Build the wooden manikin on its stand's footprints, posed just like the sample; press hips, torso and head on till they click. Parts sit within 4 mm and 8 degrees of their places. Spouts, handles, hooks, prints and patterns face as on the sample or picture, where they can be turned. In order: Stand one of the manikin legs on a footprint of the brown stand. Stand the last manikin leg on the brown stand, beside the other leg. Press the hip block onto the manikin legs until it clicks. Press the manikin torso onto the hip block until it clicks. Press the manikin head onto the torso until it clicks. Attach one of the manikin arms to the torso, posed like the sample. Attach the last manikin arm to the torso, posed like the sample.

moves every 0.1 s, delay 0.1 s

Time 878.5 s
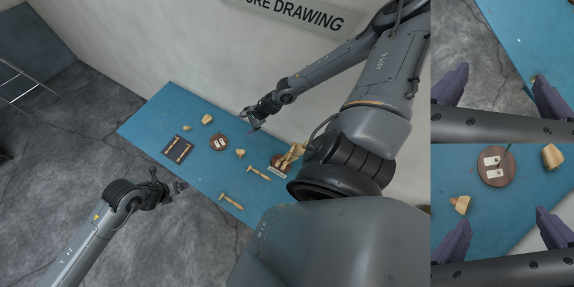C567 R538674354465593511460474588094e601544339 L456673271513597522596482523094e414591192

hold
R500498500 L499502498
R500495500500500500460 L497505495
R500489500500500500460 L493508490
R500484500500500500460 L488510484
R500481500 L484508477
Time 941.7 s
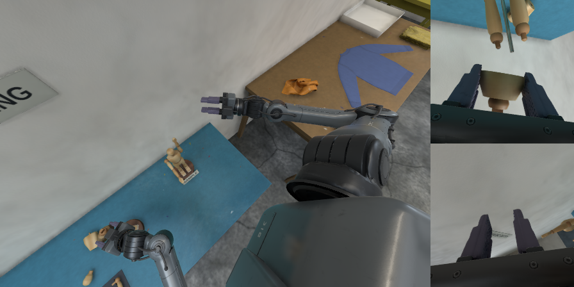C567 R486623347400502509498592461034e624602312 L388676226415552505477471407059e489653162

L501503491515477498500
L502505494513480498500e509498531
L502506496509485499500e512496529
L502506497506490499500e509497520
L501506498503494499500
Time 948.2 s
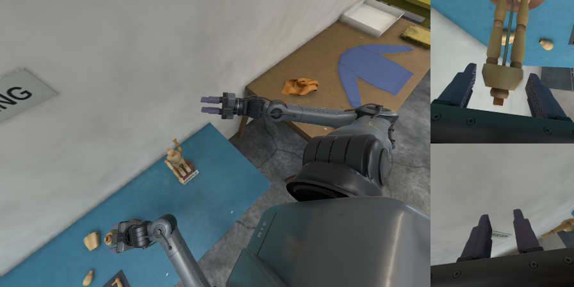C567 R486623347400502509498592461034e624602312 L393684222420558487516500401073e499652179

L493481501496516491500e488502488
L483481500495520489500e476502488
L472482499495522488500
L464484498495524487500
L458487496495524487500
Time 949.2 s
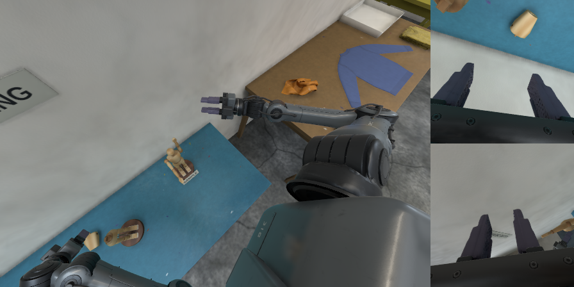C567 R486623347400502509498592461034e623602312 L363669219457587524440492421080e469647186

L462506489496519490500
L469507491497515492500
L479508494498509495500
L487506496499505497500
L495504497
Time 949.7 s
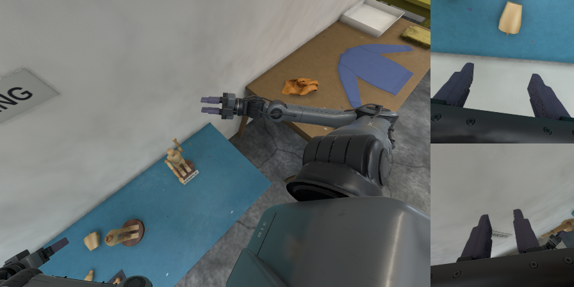C567 R485623347400502509498592461034e624602312 L343673214483595528416501445080e441632191

hold
L500501500
hold
hold
R500504500e500505500 L500504500e500505501
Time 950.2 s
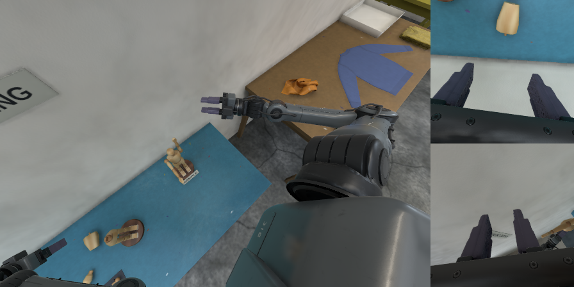C567 R486623347400502509498592461034e624602312 L342673214484595528416502446080e440631191

R500512500e500512500 L500512500e500512501
R500519500e500518500 L501519500e501519500
R500523500e499521500 L500524500e501521500
R500526500e499523499 L500526500e501521500
R500523500e500521499 L500523500e501520500
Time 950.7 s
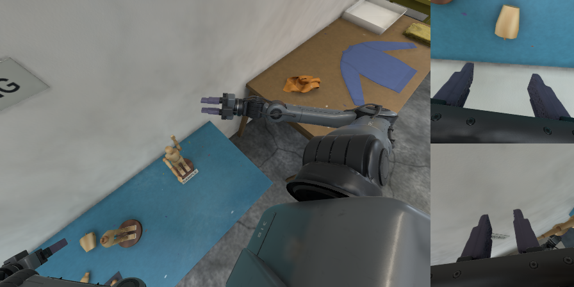C567 R486624347400502509498592461034e623604312 L342675214484595528416502446080e441633191

R500519500e500519500 L500519500e500519500
R500517500e500518500 L500517500e500519500
R500518500e500518500 L500517500e500519500
R500519500e500519500 L500519500e500519500
R500519500e500519500 L500519500e500520500
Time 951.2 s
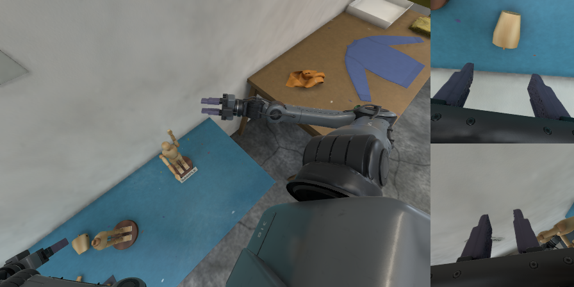C567 R486625347400502509498592461034e623603312 L342675214484595528416502446080e441632191

R500514500e501518500 L500514500e500520500
R500507500e501511500 L500507500e499513500
hold
hold
hold
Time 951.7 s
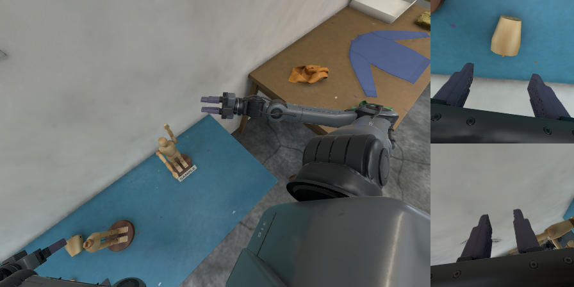C567 R486623347400502509498592461034e624602312 L342673214484595528416501446080e441631191

hold
L499505499501500501500
L497509498503500502500
L497514498506500504500
L498518498508501505500
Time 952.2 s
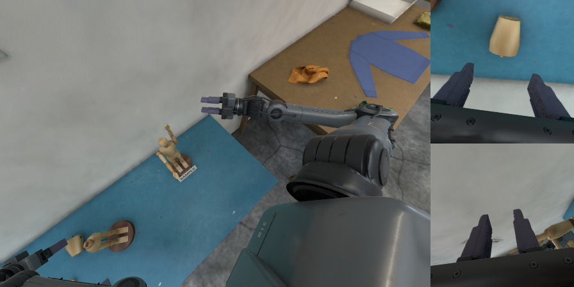C567 R486623347400502509498592461034e624602312 L341676213482593531416501446080e442632193

L500521498508500506500
L502520499508499506500
L505515500507500504500
L505508500504500503500
L502503500502499502500
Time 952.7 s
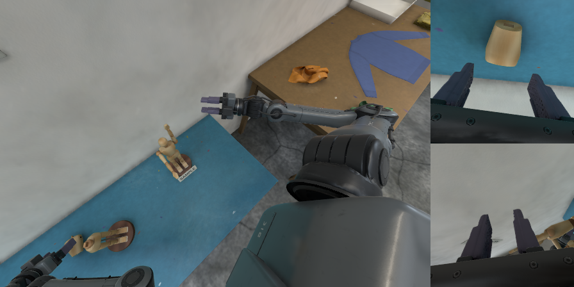C567 R486623347400502509498592461034e623602312 L342685213474586544416501446080e447633198

hold
hold
hold
L499503500
L499507502
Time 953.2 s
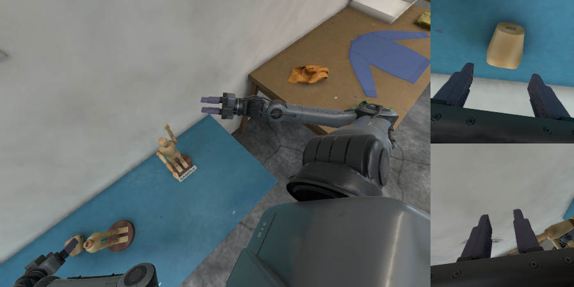C567 R486623347400502509498592461034e624602312 L343686213472585545416501446080e448633199

L498512504
L496517505
L495521506
L496522507499500501500
L496519506
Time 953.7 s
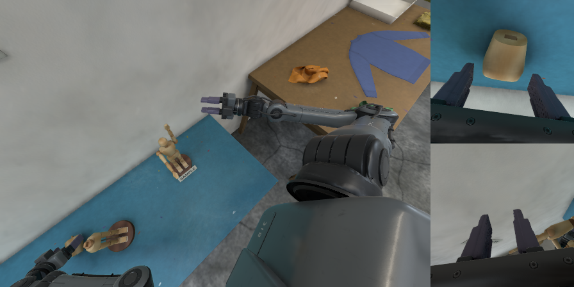C567 R486623347400502509498592461034e624602312 L341696216472585544416500446080e445632197

L497515504
L498510503
L499505502
L499502501
L500501500
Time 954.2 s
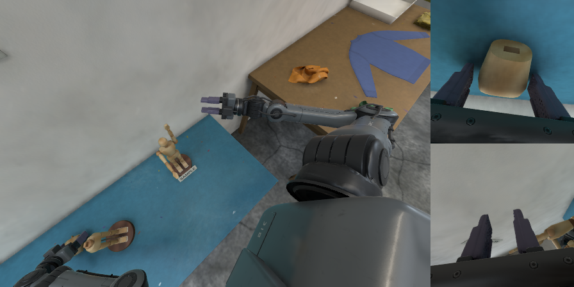C567 R486623347400502509498592461034e624602312 L340701217471585544416500446080e443632195

hold
hold
L500500500500500500460
L500500500500500500460
L500500500500500500460
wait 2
L500500500500500500460
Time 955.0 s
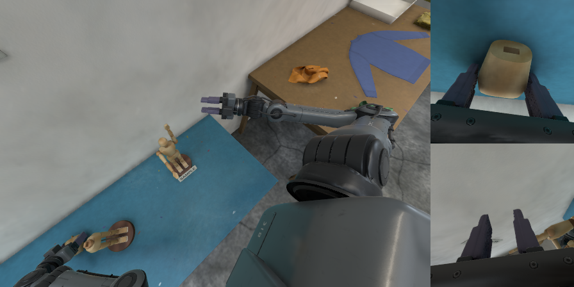C567 R486623347400502509498592461034e624602312 L340701217471585544416500446061e443632195

L500500500500500500490
L500500500500500500490
L500499500500500500490
L500495500
L500489500
L499481500
L500476500e503499508
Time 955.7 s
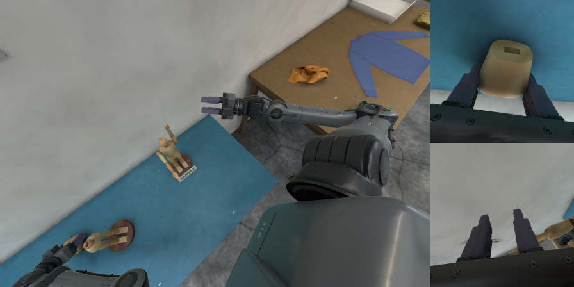C567 R486623347400502509498592461034e624602312 L340699217471585544416500446060e444632196

L500480501
L500486501
L500493500
hold
hold
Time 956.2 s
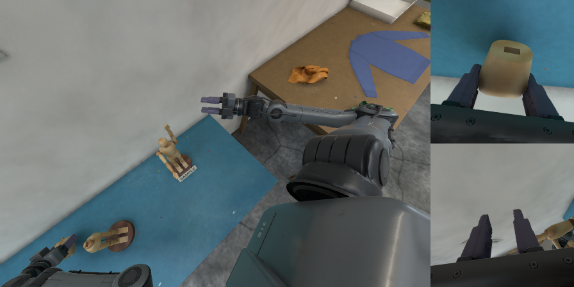C567 R486623347400502509498592461034e624602312 L340690217471585544416500446060e445632198

hold
L499493499500499500500
L498485497499498501500
L498475495497494504500
L498466493495490506500
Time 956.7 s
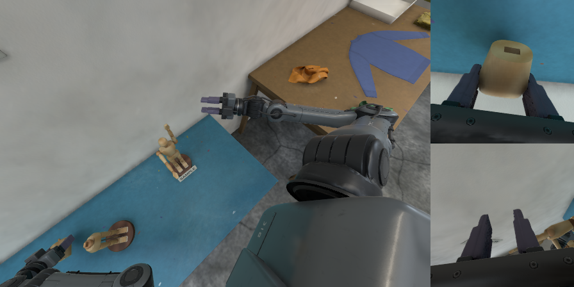C567 R486623347400502509498592461034e624602312 L339685216469585542418498443060e446632199

L500458490494486510500
L501453487493482513500
L506453485493480516500e524522477
L509455484493480519500
L514459485495482521500
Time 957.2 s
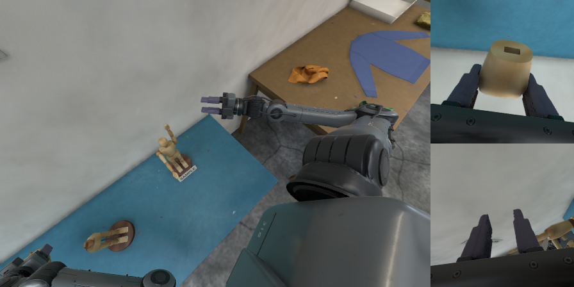C567 R486623347400502509498592461034e624602312 L341660210439578517443472422060e458641193

L518463485497483523500e522515470
L522466487500485524500e529513480
L526470489501487525500
L528473490502488526500
L530476493504490527500
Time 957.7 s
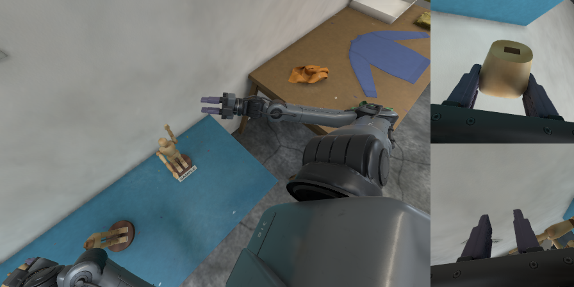C567 R486623347400502509498592461034e624602312 L355640202408538491490455411060e477651177

L532479498507493528500
L534482504508495528500
L534486511509497527500
L534489517511498527500
L532491524512500526500
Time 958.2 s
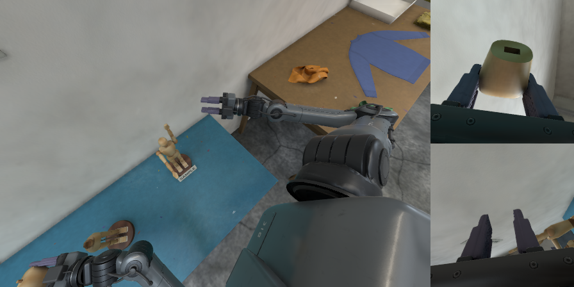C567 R486623347400502509498592461034e623602312 L372631205401495485516470406060e495653170

L530494530512501525500
L525497529511502521500
L520500526508502516500
L512502518505501510500
L506503510503501506500
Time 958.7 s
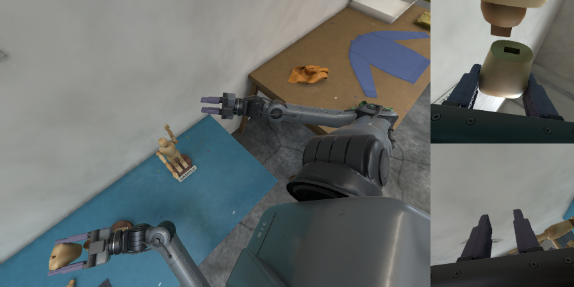C567 R486623347400502509498592461034e623602312 L387630220410460482520498402060e502651178

L502503504
L500503501
hold
hold
hold
L499502499501501500500
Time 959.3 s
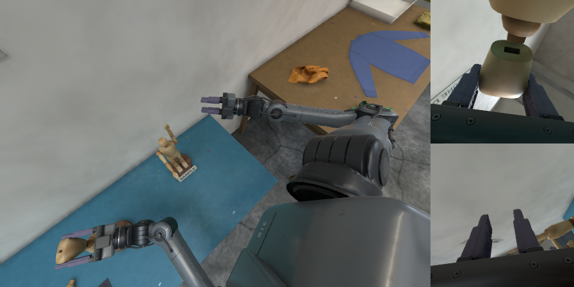C567 R486623347400502509498592461034e624602312 L387631221411458482520499402060e502651179

L498504499
L499505500500501500500
L499505500
L500505500
L500505500
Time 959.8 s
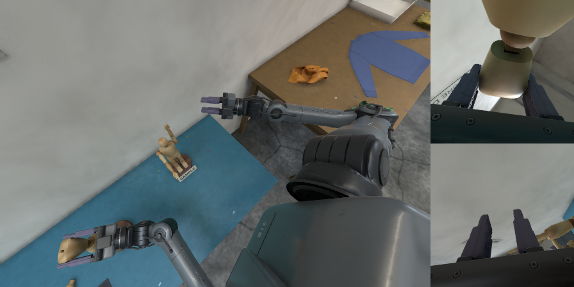C567 R486623347400502509498592461034e624602312 L387633221411458483518500402060e502651178

L500505500
L500505500
L500505500
L499506500
L499507500500500498500
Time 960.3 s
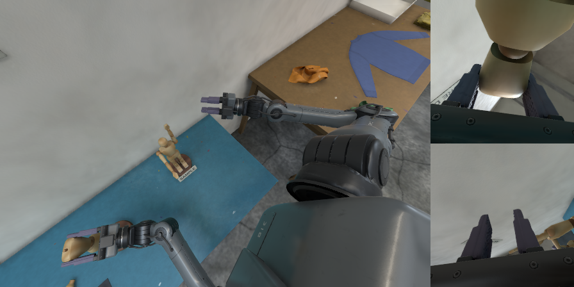C567 R486623347400502509498592461034e624602312 L387636221411458483518500402060e503651179

L499510500500500497500
L499513499499500496500
L499517499499500495500
hold
hold
hold
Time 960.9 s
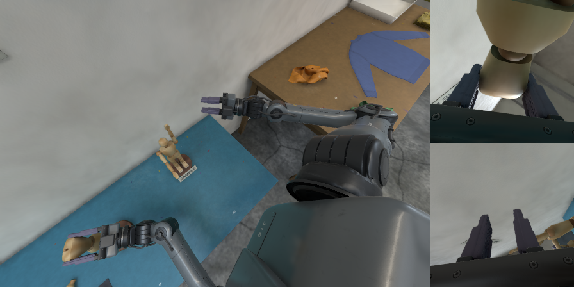C567 R485623347400502509498592461034e624602312 L387637221410459483518499402059e503651179

L500518499499500496500
L500519499498500495500
hold
hold
L500514499500500496500e499501497
L500509499500500498500
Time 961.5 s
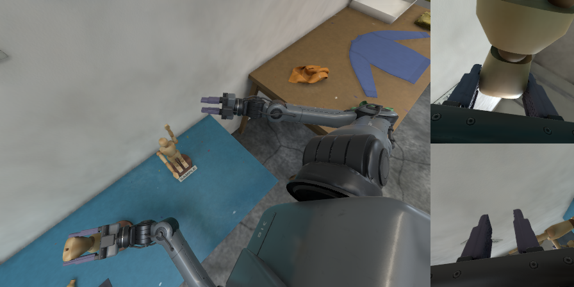C567 R485623347400502509498592461034e624602312 L387637221410459483519499402059e502651179

L501503499500500500500
L501499499501500501500
L500498500
L499497500
hold
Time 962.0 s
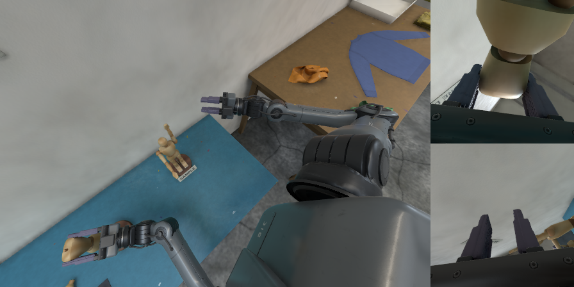C567 R486623347400502509498592461034e623602312 L387637221411458483519500402059e502651179

hold
hold
hold
L499500500
L499501500500500500514
hold
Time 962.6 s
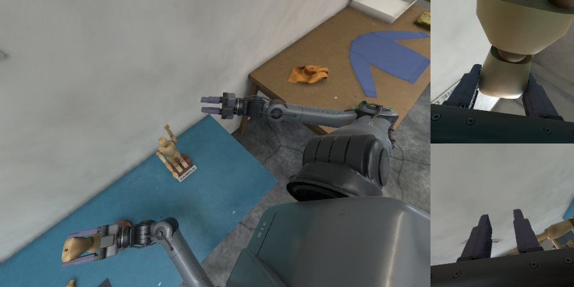C567 R486623347400502509498592461034e624602312 L387637221411459483518500402059e502651179

hold
hold
L501501500
L503502500
L507504501
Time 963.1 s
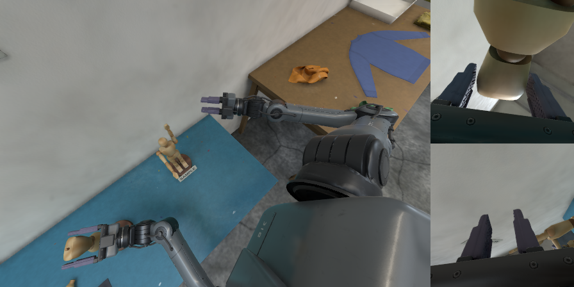C567 R486623347400502509498592461034e624602312 L387637221411459483518500402073e502651179

L512505502500501500500
L516506503500503501500
L520505501499507503500
L521503499499512505500
L519499496498518506500
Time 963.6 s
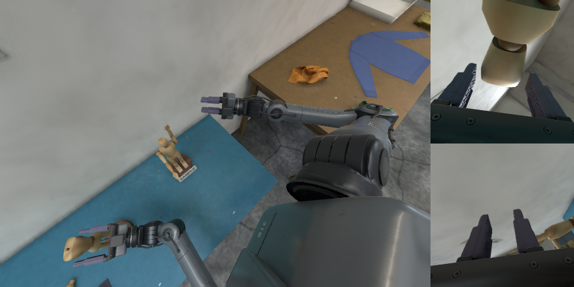C567 R486623347400502509498592461034e624602312 L395639222411456490511500401073e508651170

L517497494497522508484
L513498493496525508500
L510500492495527508500
L506502490494527508500
L502505489492526507500
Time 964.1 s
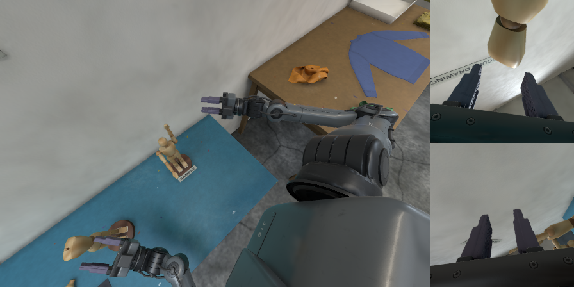C567 R486623347400502509498592461034e624602312 L403639218423445533466491406057e501646135

L498509488490525506500
L495512487489525506500
L491515486487524505500
L487518485485523504500
L483521484483522503500
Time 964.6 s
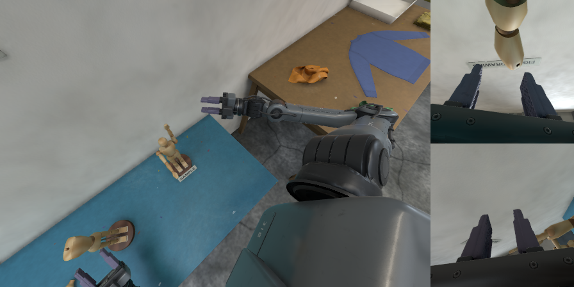C567 R486623347400502509498592461034e624602312 L401645211455450574429469437057e480632112

L480523483481520502500
L478526482479519502500
L475528481477517501500
L471529480476514499500
L470529479475512498500
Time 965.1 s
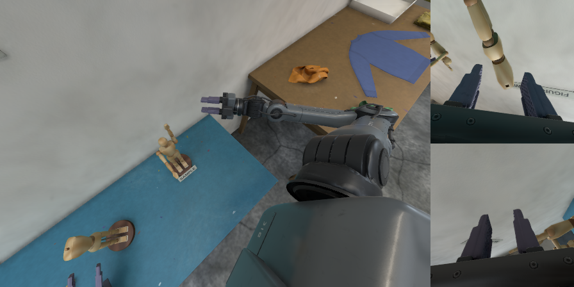C567 R486623347400502509498592461034e624602312 L389659201488485598415451482057e453613105

L469529479474510498500
L468529479474507498500
L468528478473504496500
L469526479473501495500e472486520
L469523479473499495500e474492524
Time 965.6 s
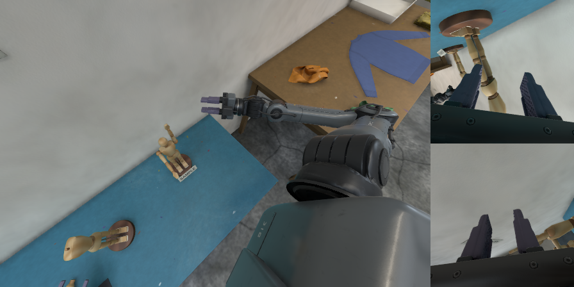C567 R486623347400502509498592461034e624602312 L371675188502534594411457517057e433600113

L472522481473497494500
L473518481473494493500
L475515482474492492500
L479510483475489491500
L483506486476487491500
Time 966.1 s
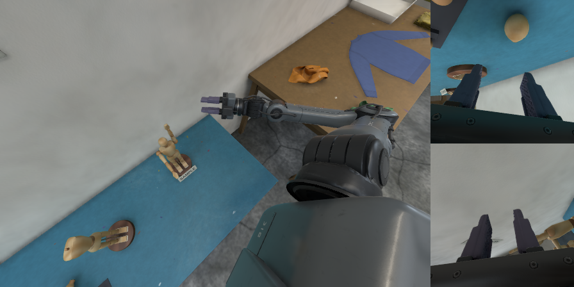C567 R486623347400502509498592461034e624602312 L356685176501574567405481523057e422595126

L488503488479487492500
L492501491483488493500
L495500494488491495500
L498498497492494497500
L499499499496496498500
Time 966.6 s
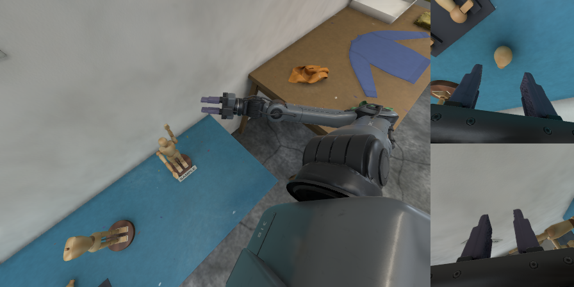C567 R486623347400502509498592461034e624602312 L351686170501591541400498507057e418592132

L500500499
hold
hold
L500503502
L500507503
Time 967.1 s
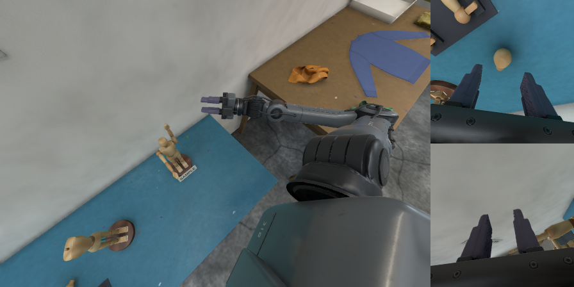C567 R486623347400502509498592461034e624602312 L350686170501592538400500503057e417592133

L501513504
L501518505
L501522506
L500523506
L500520505
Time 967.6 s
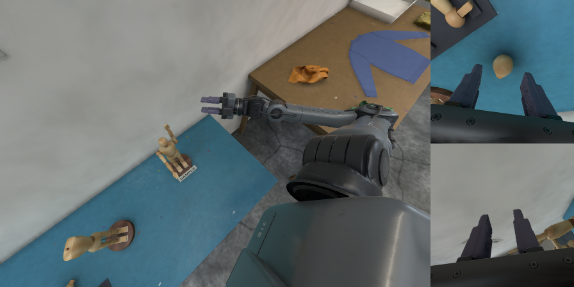C567 R486623347400502509498592461034e624602312 L351694172501592538400500503057e416596138

L500516504
L500511502
L500506502
hold
hold
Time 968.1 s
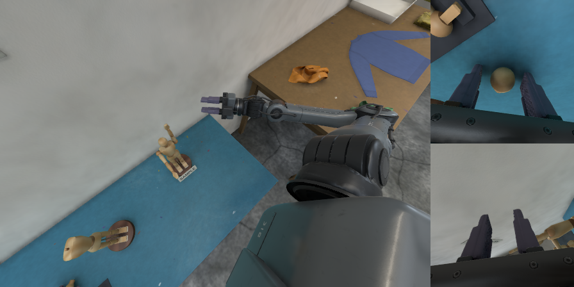C567 R486623347400502509498592461034e624602312 L351701174501592538400500503057e416601146

hold
L500500500500500500460
L500500500500500500460
L500500500500501500460
hold
L500500500500500500460
L500500500500499500461
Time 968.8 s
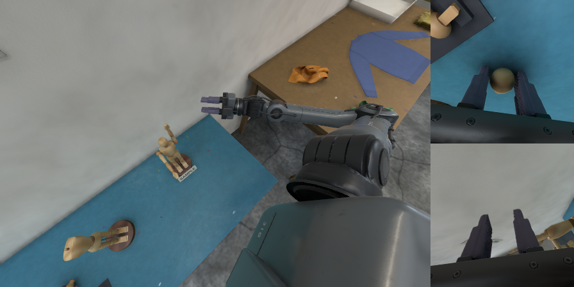C567 R486623347400502509498592461034e624602312 L351701174501592538400500504033e415601146

hold
hold
L500497500
L500493500
L500486500
